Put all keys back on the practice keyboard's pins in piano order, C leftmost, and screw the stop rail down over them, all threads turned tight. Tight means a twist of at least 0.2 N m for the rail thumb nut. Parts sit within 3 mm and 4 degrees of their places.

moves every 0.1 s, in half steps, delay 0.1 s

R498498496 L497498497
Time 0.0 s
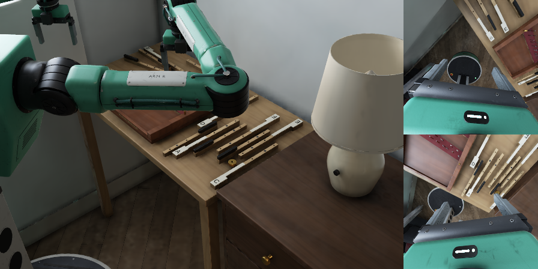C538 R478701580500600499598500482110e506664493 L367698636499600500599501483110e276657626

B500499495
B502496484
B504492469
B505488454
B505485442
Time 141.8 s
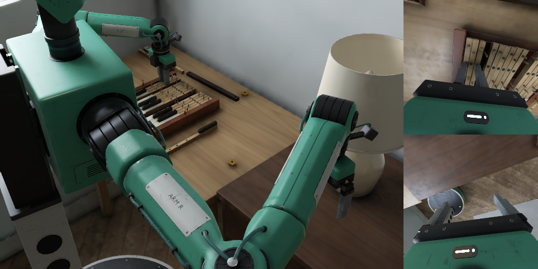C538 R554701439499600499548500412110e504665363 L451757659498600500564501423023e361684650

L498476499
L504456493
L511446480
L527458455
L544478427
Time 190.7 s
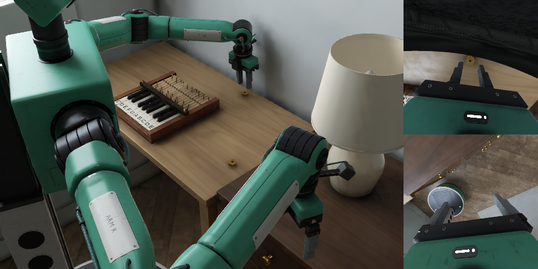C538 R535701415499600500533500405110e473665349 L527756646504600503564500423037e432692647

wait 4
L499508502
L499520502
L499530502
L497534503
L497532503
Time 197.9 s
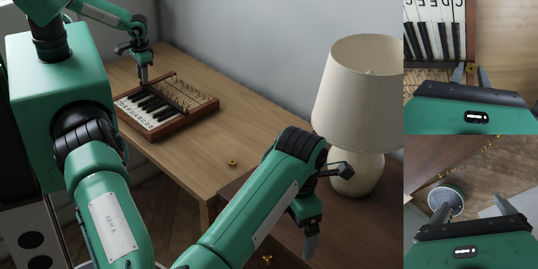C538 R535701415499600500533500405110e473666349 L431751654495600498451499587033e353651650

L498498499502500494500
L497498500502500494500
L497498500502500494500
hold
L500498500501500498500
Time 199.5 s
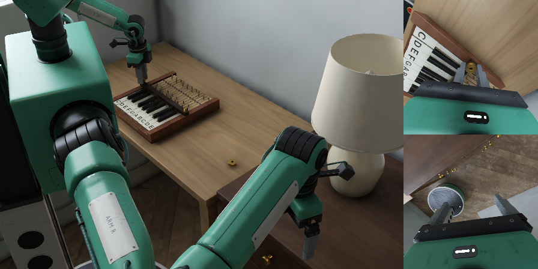C538 R535701415499600500533500405110e473666349 L431751654500600500543500590026e352648649

L499500502501604498500
L499500502501604498500
L499500502501604498500
L499500502501604498500
L499500502501604498500
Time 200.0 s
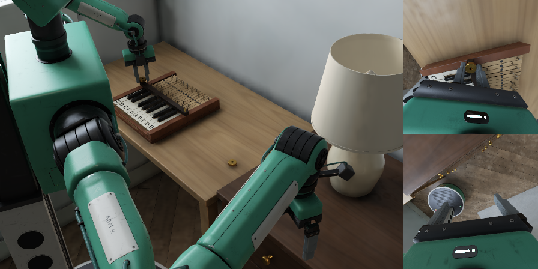C538 R535701415499600500533500405110e473665349 L431751654500600500599500515026e352648649

L499500502501604498500
L500500503501604498500
L500500503501604498500e500504500
L502500501501604498500
L502500501501598498500
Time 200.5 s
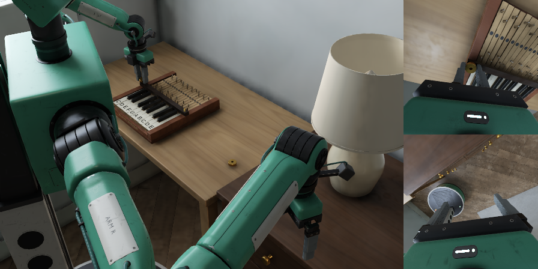C538 R535701415499600500533500405110e473666349 L431751654499600500568501427026e352648650

L502500501500562497500
hold
hold
hold
L500500500500500500500
hold
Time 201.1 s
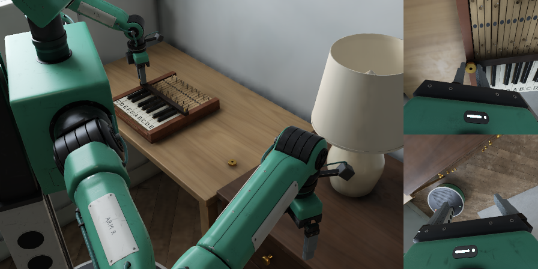C538 R535701415499600500533500405110e473667349 L431751654499600500537500407026e352648649

hold
hold
L500500500501482498510
L502500501501460498508
L500500500498430499500
L498500499498406499500
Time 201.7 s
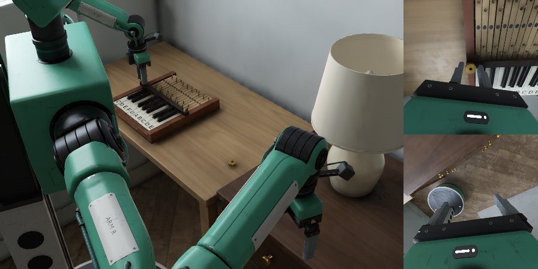C538 R535701415499600500533500405110e473666349 L431751654500600500549501413034e352648650

L498498499500394500500
L498498499500392500500
L498498499500390500500
L498498499499390502500
L498498499499390502500e497508500
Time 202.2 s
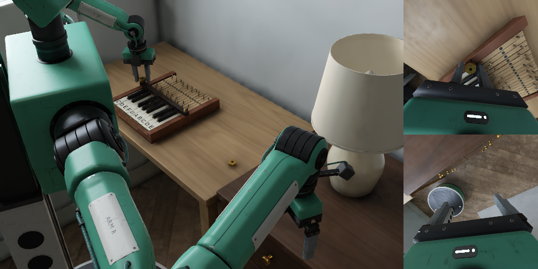C538 R535701415499600500533500405110e473666349 L431751654500600500600500491034e352647649

L498500499500390500500
L498500499500390500500
L500498500500392500500
L500498500500390500500
L498498499500390500500
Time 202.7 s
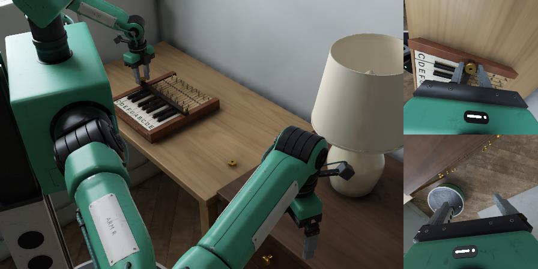C538 R535701415499600500533500405110e473667349 L431751654500600500551500586034e352648649

L497498500500390500500
L497498500500390500500e493506499
L498500499500390500500
L498500499500390500500
L498500499500390500500
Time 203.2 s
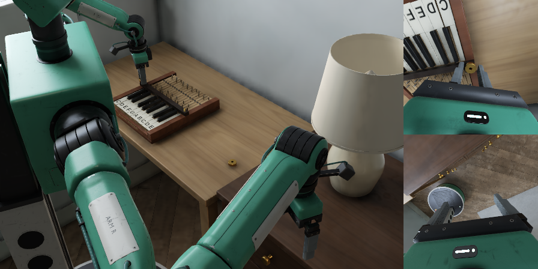C538 R535701415499600500533500405110e473666349 L431751654500600500462500592034e351649649

L498498499500390500500
L498498499500392500500
L498498499500392500500
L498498499497392500500
L497498500497390500500
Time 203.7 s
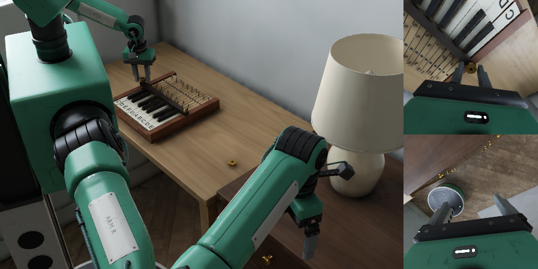C538 R535701415499600500533500405110e473666349 L431751654500600500400500505034e352648649

L499498502500390500500e500508500
L500498500500390500500
L498500499500392500500
L498500499499398502500
L498498499499434502500
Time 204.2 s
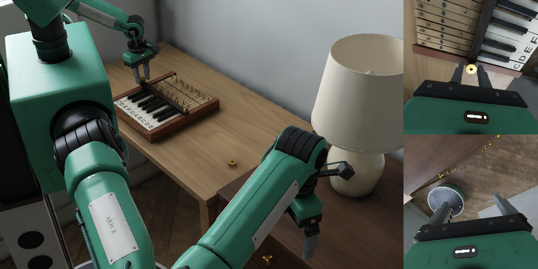C538 R535701415499600500533500405110e473666349 L431751654500600500436500423034e351649649

L498498499500476500500
hold
hold
L498498499500518500485
L498498499500538500500
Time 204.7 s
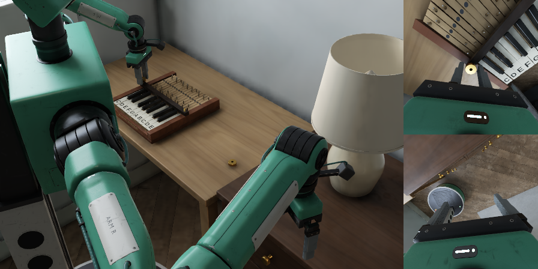C538 R535701415499600500533500405110e473666349 L431751654500600500459500409034e351649649

L498500499500568500500
L499500502500594500500
L499500502501608498500e500506500
L499498502501610498491
L499498502501610498500
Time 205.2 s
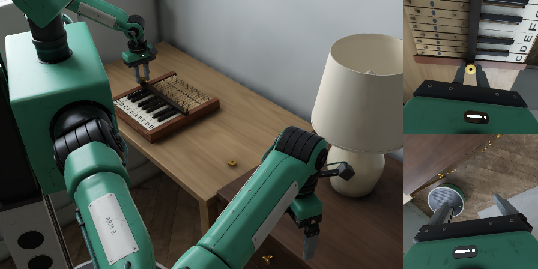C538 R535701415499600500533500405110e473667349 L431751654500600500407500463026e351649649

L499498502501610498500
L499498502501610498500
L500498500501610498500
L500498500501610498500
L502498501500610497500e500504500
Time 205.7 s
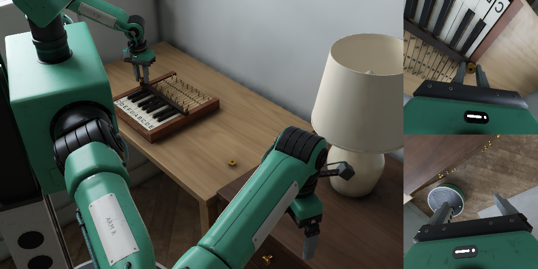C538 R535701415499600500533500405110e473667349 L431751654499600500421499561026e352648649

L502498501500610497500
L500498500500610497500
L500498500500610497500
L500498500500608497500
L500498500501610498500
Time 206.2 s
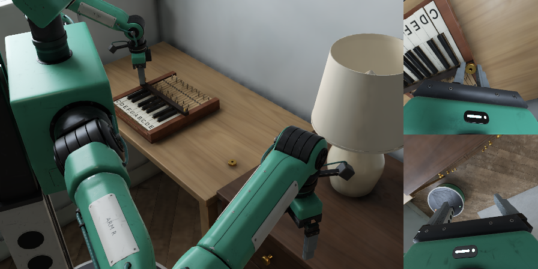C538 R535701415499600500533500405110e473667349 L431751654499600500501500600026e352648649

L500498500501610498500
L501498498501610498500e497506500
L501498498501610498500
L501498498500610497500
L501498498500610497500
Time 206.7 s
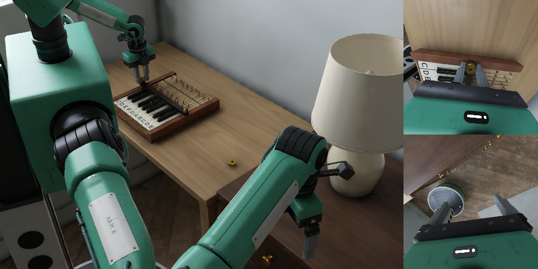C538 R535700415499600500533500405110e473666349 L431751654499600500591500541026e352648649

L501498498501610498500
L500498497501610498500
L498498499501610498500
L498498499501610498500
L498498499500610500500e497504500
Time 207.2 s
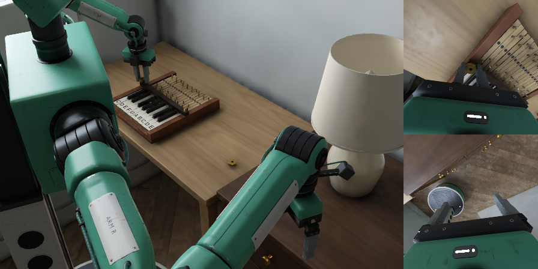C538 R535701415499600500533500405110e473666349 L431751654500600500588500452026e352647650

L498498499500602500500
L498498499500564500500
L498498499500522500500
hold
hold
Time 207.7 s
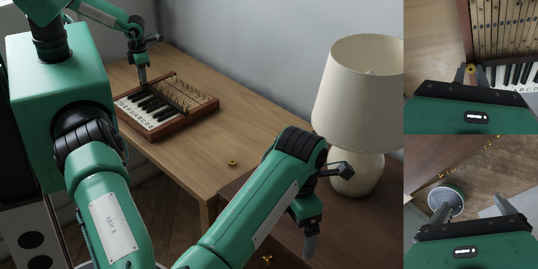C538 R535701415499600500533500405110e473666349 L431751654500600500537500407026e352648650

L498498499500484500510
L498500499500462500507
L498500499498432499500
L498500499498406499500
L497498500500394500500
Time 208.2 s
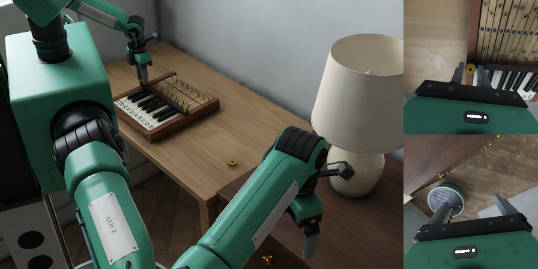C538 R535701415499600500533500405110e473666349 L431751654500600500568500427033e352647649

L498498499499390502500
L498498499499390502500
L500498500500390500500e497508500
L500498500500390500500
L498498499500390500500
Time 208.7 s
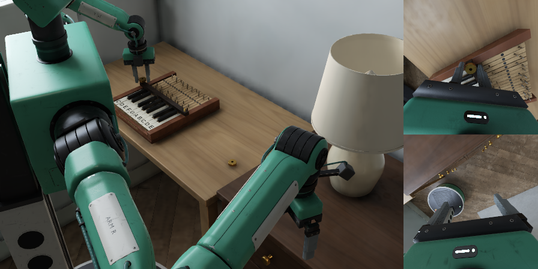C538 R535701415499600500533500405110e473666349 L431751654500600500598500520033e352648650

L496500499500390500500
L498500499500390500500
L498498499500390500500
L498498499500392500500
L498498499498390499500e498506499
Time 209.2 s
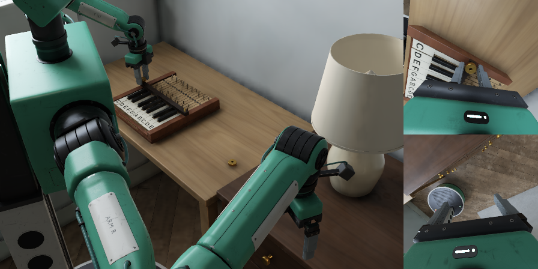C538 R535701415499600500533500405110e473666349 L431751654500600500533500594033e352648650

L500498500498390499500
L499498502500390500500
L498498499499390502500
L498500499499390502500
L498500499500392500500
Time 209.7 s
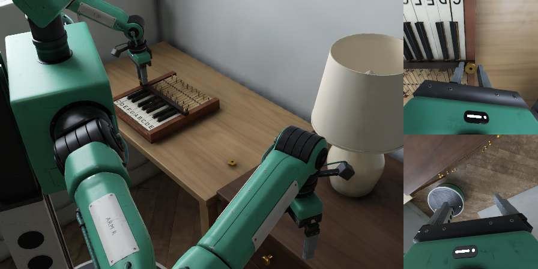C538 R535701415499600500533500405110e473667349 L431751654500600500435500576033e352648649

L498498499500392500500
L498498499500390500500e497508500
L497498500499390502500
L498498499499390502500
L498500499500392500500
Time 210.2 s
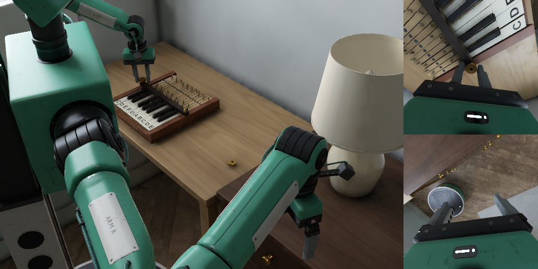C538 R535701415499600500533500405110e473666349 L431751654500600500400500494033e351649649

L500498500500390500500
L497498500500390500500
L498498499500398500500
L498498499500436500500
hold
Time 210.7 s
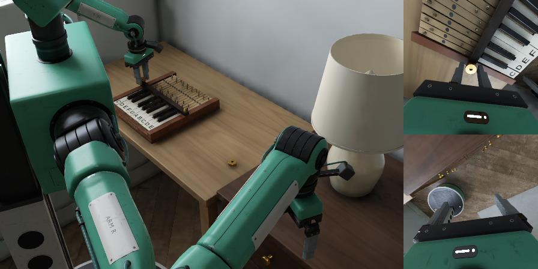C538 R535701415499600500533500405110e473666349 L431751654500600501456501410033e351649649

L498500499499496502500
hold
hold
L497498500501518498486
L497498500501538498500
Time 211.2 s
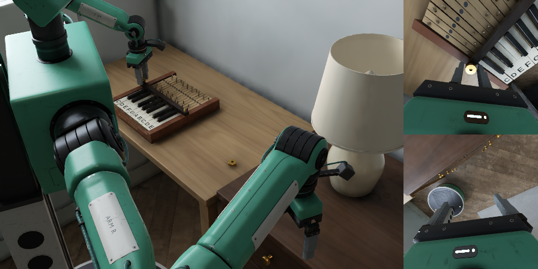C538 R535701415499600500533500405110e473666349 L431751654500600500459500409033e352649649

L498498499500568500500e497504500
L500498500500596500500
L500498500501608498500
L499498502501610498500
L499498502501608498490
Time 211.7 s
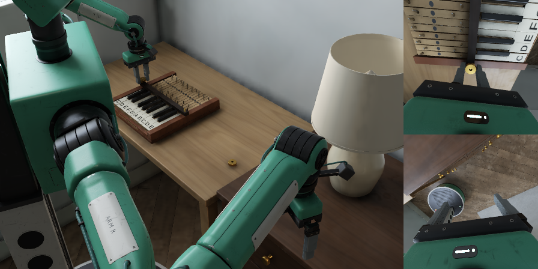C538 R535701415499600500533500405110e473666349 L431751654500600500411500455026e352649649

L499498502501608498500
L500498500501610498500e496504499
L500498500501610498500
L500498500501610498500
L500498500500610497500
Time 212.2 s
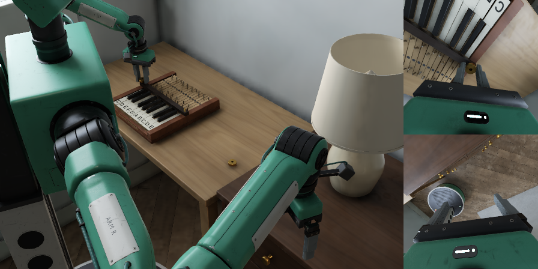C538 R535701415499600500533500405110e473667349 L431751654499600500415499552026e352649649

L500498500500610497500
L500498500500610497500
L500498500500610497500
L500498500501610498500
L500498500501612498500
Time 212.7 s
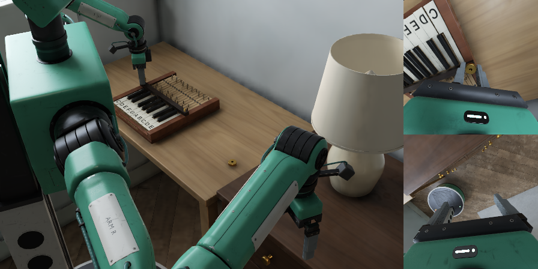C538 R535701415499600500533500405110e473667349 L431751654500600500501500600026e352648649

L500498500501610498500e500506500
L501498498501610498500
L501498498501608498500
L501498498500610497500
L501498498500610497500
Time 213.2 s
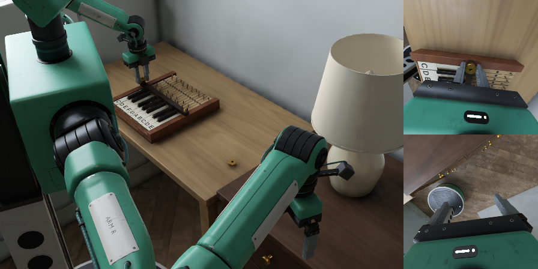C538 R535700415499600500533500405110e473666349 L431751654499600500586500550026e352648650

L500498497501608498500
L498498499501610498500
L498498499501610498500e496504499
L498498499500610497500
L498498499500610497500
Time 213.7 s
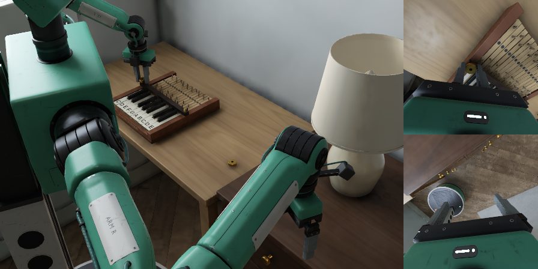C538 R535701415499600500533500405110e473666349 L431751654500600500588501452026e352648650

L498498499500602500500
L498498499500564500500
L498498499500524500500
hold
hold
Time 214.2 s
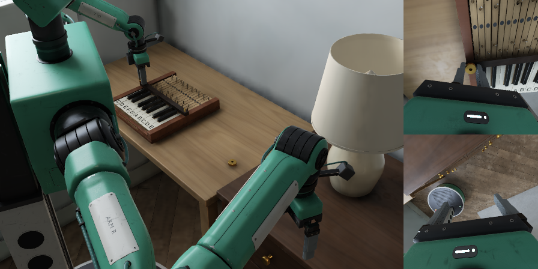C538 R535701415499600500533500405110e473666349 L431751654500600500536500407026e352648650

L498498499500482500510
L498498499500462500507
L498498499500432500500
L498500499500404500500
L498500499500394500500
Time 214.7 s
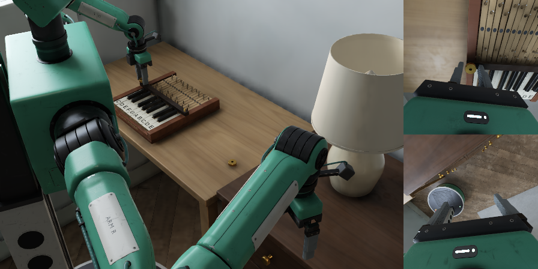C538 R535701415499600500533500405110e473666349 L431751654500600500568500427036e352648650

L498498499500390500500
L498498499500390500500
L497498500498390499500e498508499
L500498500498390499500
L500498500500390500500
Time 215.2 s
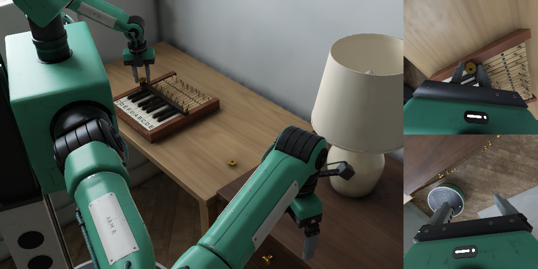C538 R535701415499600500533500405110e473666349 L431751654500600500599500510033e352648649

L498500499499390502500
L498500499499390502500
L498498499500390500500
L498498499500392500500
L497498500500390500500
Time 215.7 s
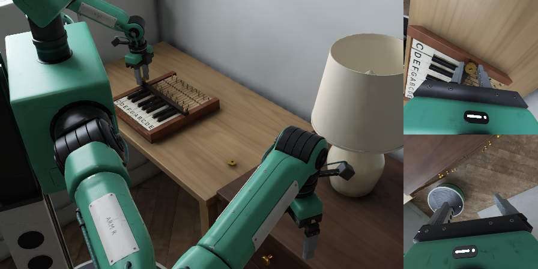C538 R535701415499600500533500405110e473667349 L431751654500600500532500595033e352648650

L497498500500392500500e496508499
L498498499500390500500
L498498499500390500500
L498500499500390500500
L498500499500390500500
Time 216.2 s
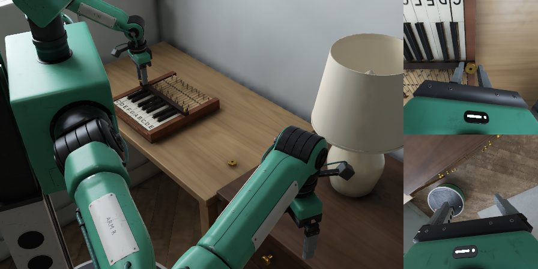C538 R535701415499600500533500405110e473667349 L431751654500600500436500576033e352649649

L498498499500392500500
L500498500500392500500
L500498500499390502500
L498498499497392500500
L497498500500390500500e496506499
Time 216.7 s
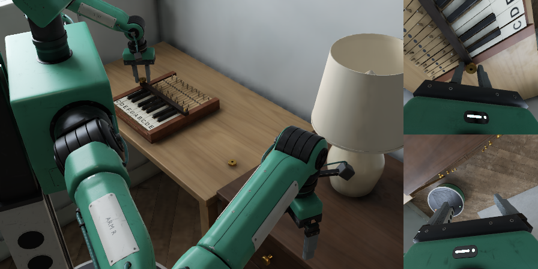C538 R535701415499600500533500405110e473667349 L431751654500600500400500495033e352649650

L497498500500392500500
L498498499500390500500
L498500499499396502500
L498500499500436500500
L498498499500478500500
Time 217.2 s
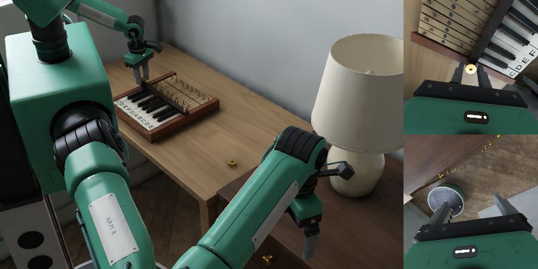C538 R535701415499600500533500405110e473667349 L431751654500600500457500410033e351649649

hold
hold
L500500500500516500486
L500500500500538500500
L498498499501570498500
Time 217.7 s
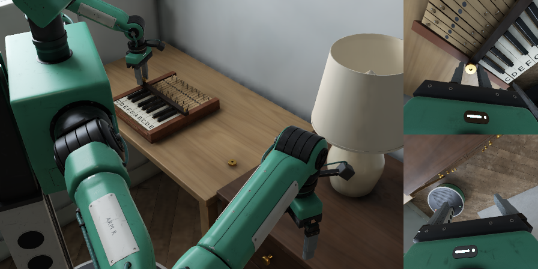C538 R535701415499600500533500405110e473667349 L431751654500600500456500410029e352649649

L497498500501594498500
L499498502501606498500
L499498502501610498500e500506500
L499498502501610498490
L499498502501610498500
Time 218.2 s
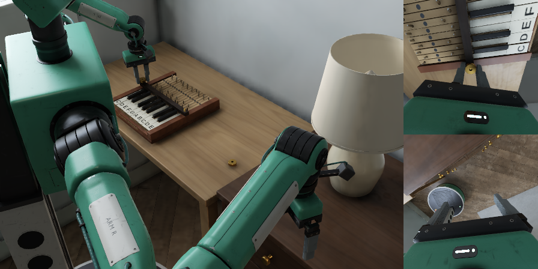C538 R535701415499600500533500405110e473667349 L431751654500600500401500484026e351649649

L499498502501610498500
L499498502501608498500
L502498501501608498500
L502498501500610497500
L502498501501610496500
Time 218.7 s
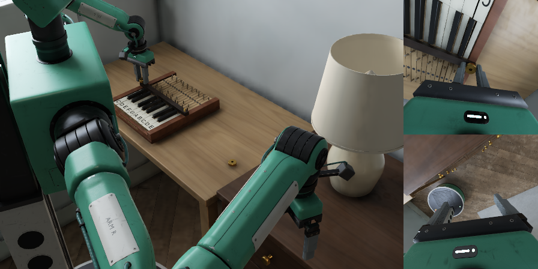C538 R535701415499600500533500405110e473667349 L431751654499600500435499576026e352649650

L502498501501608496500e498502499
L500498500501608498500
L500498500501610498500
L501498498501612498500
L501498498501610498500
